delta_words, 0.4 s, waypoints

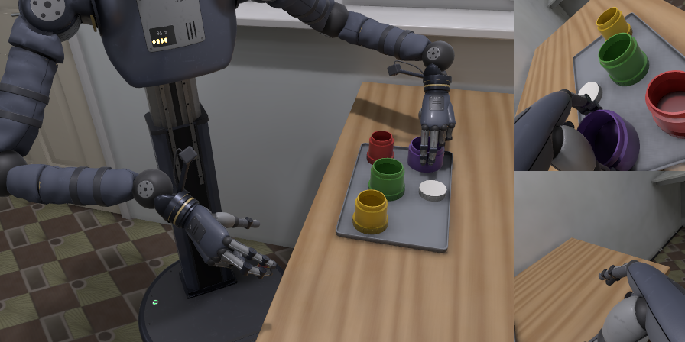R -47 664 691, 83 53 17, 20 0 -98, 96, tips 15 -12 123, 23 106 124, 6 106 125, -10 40 66, -21 39 60. L 356 743 1076, 0 100 0, 19 0 98, 81, tips 15 1 125, 24 -96 126, 6 -95 126, -10 -40 66, -22 -39 59. Base. Camera 792, -5 59 81, 100 8 0

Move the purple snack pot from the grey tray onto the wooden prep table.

R right 0t500500500i499500500m499500500r500500500l500500501 L up 7 close 19t500485501i499506501m500509499r500500495l502500496 B500500500
